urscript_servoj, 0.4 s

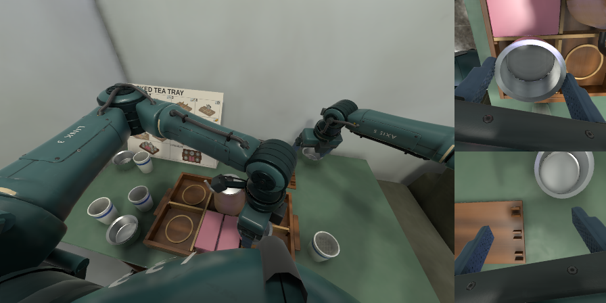R joints 87 31 -98 75 -100 66 37, 611 -169 102, 28 6 -96, 18 -98 0, 99. L joints 88 14 -93 122 86 -88 3, 282 -5 139, 0 0 -100, 97 -26 0, 82. Torso joints 376. Base. Camera 110 19 529, 71 17 -69, 24 -97 0
servoj([1.5184, 0.5370, -1.7154, 1.3024, -1.7426, 1.1515, 0.6396]) # right
rq_move(25) # right
servoj([1.5333, 0.2475, -1.6237, 2.1277, 1.5089, -1.5410, 0.0506]) # left
rq_move(65) # left
set_torso([0.376])
set_base([0.000, 0.000, 0.0000])

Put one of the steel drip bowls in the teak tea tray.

servoj([1.4785, 0.4612, -1.7060, 1.0171, -1.7697, 1.1017, 0.6796]) # right
servoj([1.4449, 0.0967, -1.7091, 1.9918, 1.3933, -1.4834, 0.0796]) # left
rq_move(73) # left
